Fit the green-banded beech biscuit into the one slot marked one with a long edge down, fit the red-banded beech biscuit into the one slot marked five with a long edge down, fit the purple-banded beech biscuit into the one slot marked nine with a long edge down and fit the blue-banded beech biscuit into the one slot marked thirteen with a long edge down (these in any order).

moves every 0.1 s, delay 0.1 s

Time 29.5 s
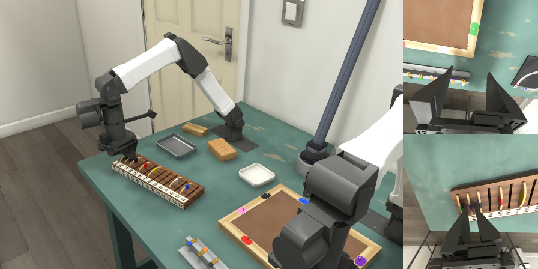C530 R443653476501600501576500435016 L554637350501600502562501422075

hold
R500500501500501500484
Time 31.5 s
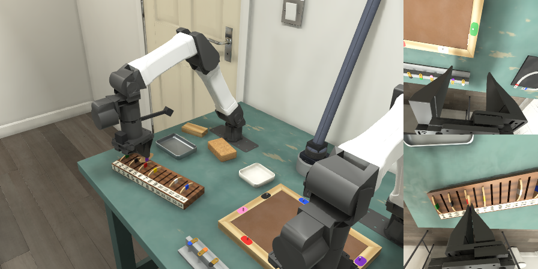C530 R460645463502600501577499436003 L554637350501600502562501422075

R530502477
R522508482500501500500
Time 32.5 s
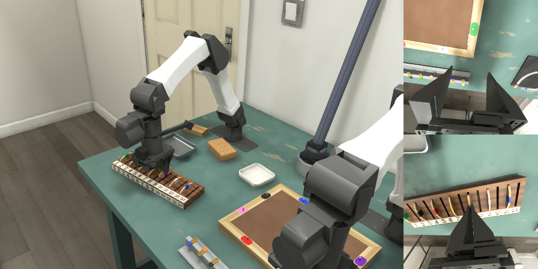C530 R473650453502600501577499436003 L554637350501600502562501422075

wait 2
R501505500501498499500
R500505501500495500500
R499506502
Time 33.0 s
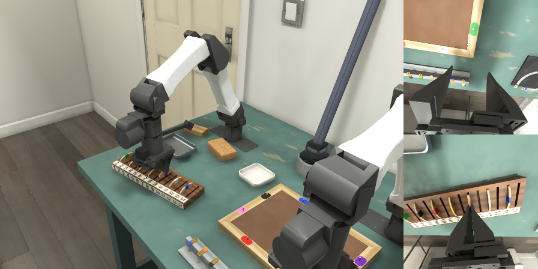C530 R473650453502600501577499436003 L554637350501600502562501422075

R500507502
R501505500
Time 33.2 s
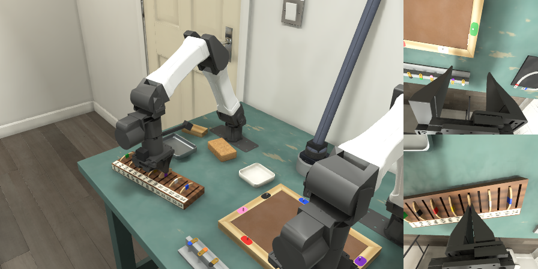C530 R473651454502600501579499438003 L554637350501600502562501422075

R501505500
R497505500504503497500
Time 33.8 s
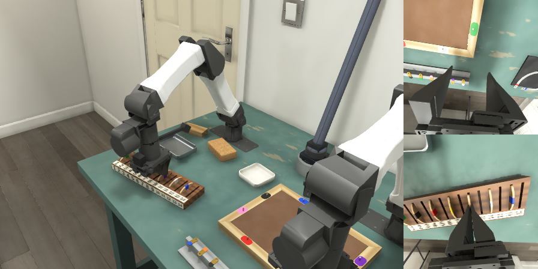C530 R472653453507599508576500435003 L554637350501600502562501422075

R495507496500501500500
R497506499
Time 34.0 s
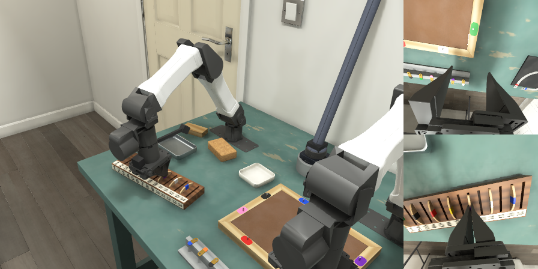C530 R472653453508599509576500435003 L554637350501600502562501422075

R499505502
R500505504
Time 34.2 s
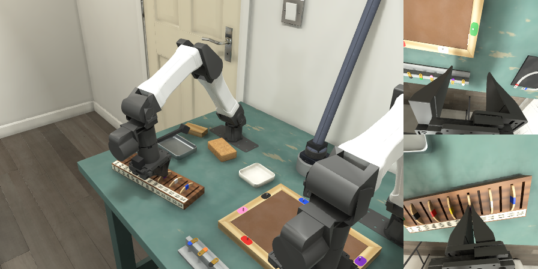C530 R472653453508599509576500435003 L554637350501600502562501422075

R501504504
R500502503
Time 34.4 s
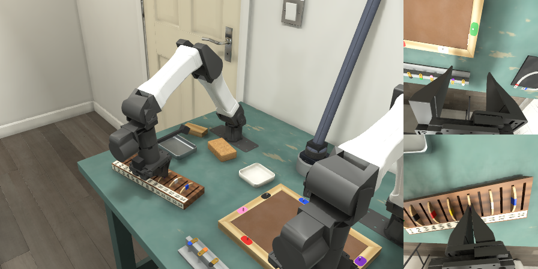C530 R472654453508599509576500435003 L554637350501600502562501422075

hold
hold
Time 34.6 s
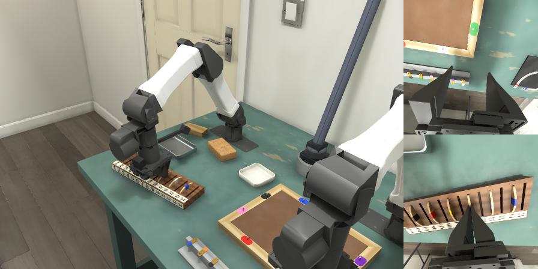C530 R472654453507599508576500435003 L554637350501600502562501422075

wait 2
R498501500499500500513
R496499497
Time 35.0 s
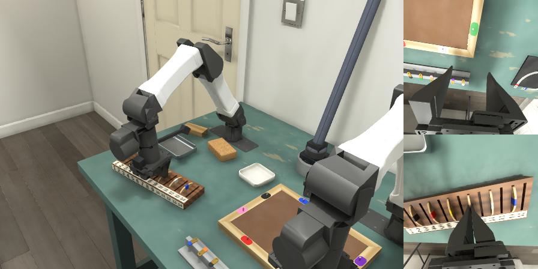C530 R472654453508599509576500435003 L554637350501600502562501422075

R495496496498500500500
R495491497
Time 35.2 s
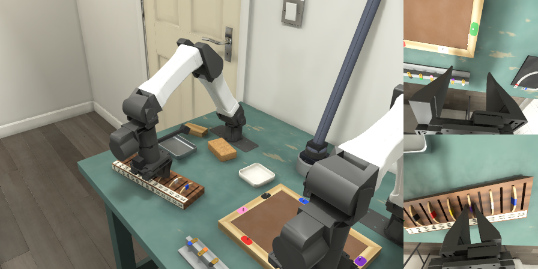C530 R472654453508599508576500435016 L554637350501600502562501422075

R497484498498500501500
R499476499
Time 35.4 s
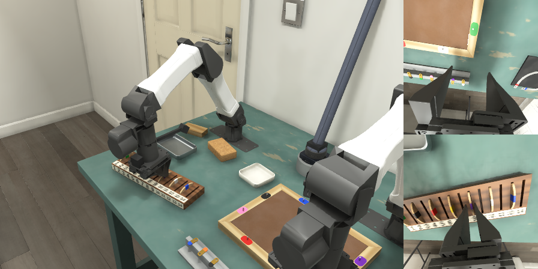C530 R472652453507599507576499435016 L554637350501600502562501422075

R499466499
R499458499
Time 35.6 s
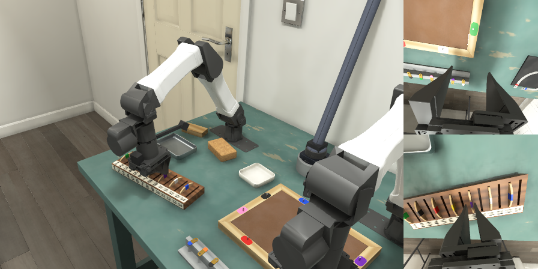C530 R472649453508599508576499435016 L554637350501600502562501422075

R499459499497500502500
R499465500496500502500
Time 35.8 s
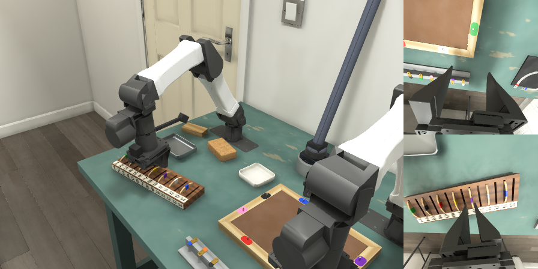C530 R472642453508599508576499435016 L554637350501600502562501422075

R500477500
hold
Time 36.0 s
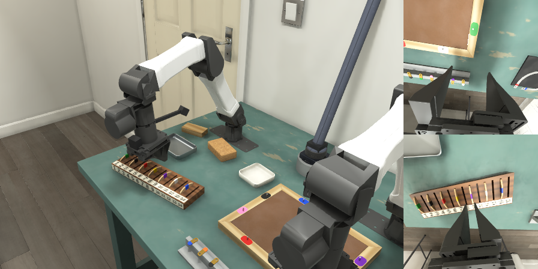C530 R472638453507600507576499435016 L554637350501600502562501422075

hold
hold
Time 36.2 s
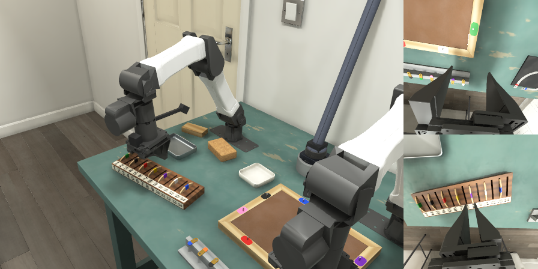C530 R472637453507600507576499435016 L554637350501600502562501422075

hold
hold
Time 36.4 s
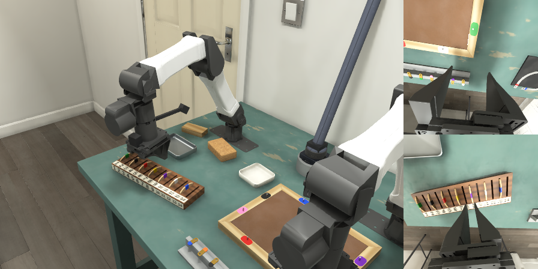C530 R472637453507600507576499435016 L554637350501600502562501422075

hold
hold
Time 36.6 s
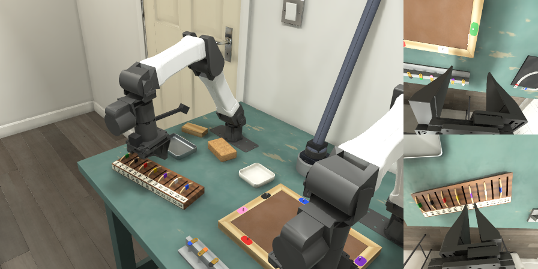C530 R472637453507600507576499435016 L554637350501600502562501422075

hold
hold
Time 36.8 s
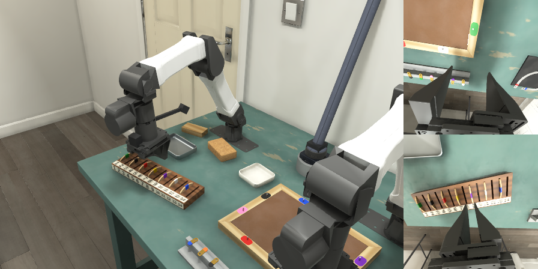C530 R472637453507600507576499435016 L554637350501600502562501422075

hold
hold
hold
hold
hold
hold
hold
hold
hold
hold
hold
hold
hold
hold
hold
hold
hold
hold
hold
hold
hold
hold
hold
hold
hold
hold
hold
hold
hold
hold
hold
hold
hold
hold
hold
hold
hold
hold
hold
hold
hold
hold
hold
hold
hold
hold
hold
hold
hold
hold
hold
hold
hold
hold
hold
hold
hold
hold
hold
hold
hold
hold
hold
hold
R500493500
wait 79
done
